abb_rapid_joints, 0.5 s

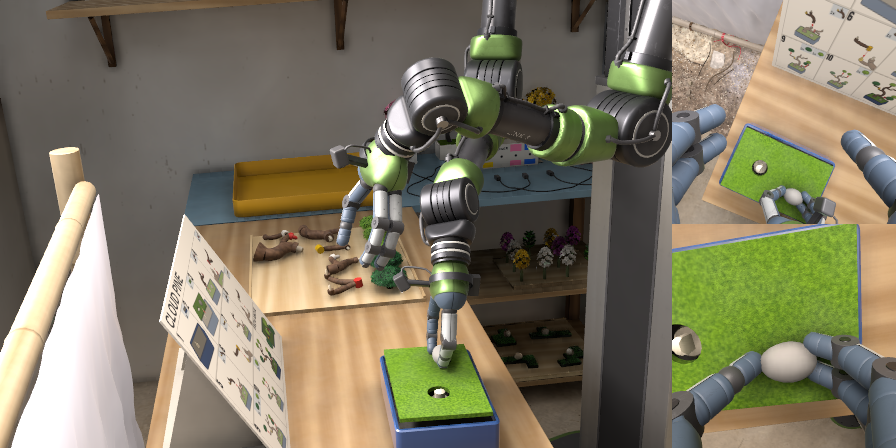R joints -43 13 64 16 -37 145, 464 139 90, 12 -3 -99, -42 -91 -2, 29, tips 0 -23 145, 12 23 146, -12 23 146. L joints 1 11 101 39 -92 86, 609 162 311, 39 1 -92, -4 -100 -3, 85, tips 0 52 146, 12 -50 147, -12 -50 147. Torso joints 784. Base. Camera 1070 1118 734, -38 -86 -34, -90 43 -6
T_ROB_R: MoveAbsJ [-42.7,12.7,63.7,16.5,-36.6,145.3], vmax, fine, tool0;
T_ROB_R: g_MoveTo 29.1;
T_ROB_R: Set_thumb [0.0,-23.4,144.7];
T_ROB_R: Set_index [11.5,22.6,146.3];
T_ROB_R: Set_middle [-11.5,23.1,146.2];
T_ROB_L: MoveAbsJ [0.9,11.2,101.1,39.4,-91.7,86.4], vmax, fine, tool0;
T_ROB_L: g_MoveTo 84.7;
T_ROB_L: Set_thumb [0.0,51.6,145.7];
T_ROB_L: Set_index [11.5,-50.3,146.8];
T_ROB_L: Set_middle [-11.5,-50.2,146.8];
Set_torso [783.5];
Set_base [0.0,0.0,0.0];

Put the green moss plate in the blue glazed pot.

T_ROB_R: MoveAbsJ [-42.8,13.8,59.3,17.9,-33.3,143.6], vmax, fine, tool0;
T_ROB_R: g_MoveTo 11.2;
T_ROB_R: Set_thumb [0.0,-18.0,143.3];
T_ROB_R: Set_index [11.5,18.0,145.3];
T_ROB_R: Set_middle [-11.5,18.5,145.6];
T_ROB_L: g_MoveTo 84.9;
T_ROB_L: Set_thumb [0.0,51.9,145.7];
T_ROB_L: Set_index [11.5,-50.3,147.0];
T_ROB_L: Set_middle [-11.5,-50.3,147.0];
Set_base [0.1,-0.1,0.0];
